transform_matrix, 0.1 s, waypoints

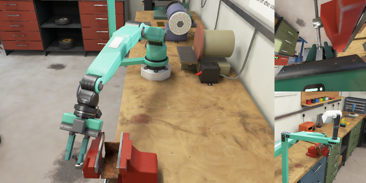R 642 -457 115, 50 -36 -79, 39 91 -16, 26. Camera 1157 -397 647, -82 20 -53, 24 97 0
matrix: -0.773 0.389 0.501 0.642 0.226 0.907 -0.356 -0.457 -0.593 -0.162 -0.789 0.115; gripper: 0.026

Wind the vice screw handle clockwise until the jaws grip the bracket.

matrix: -0.772 0.388 0.504 0.605 0.224 0.907 -0.356 -0.449 -0.595 -0.162 -0.787 0.119; gripper: 0.027
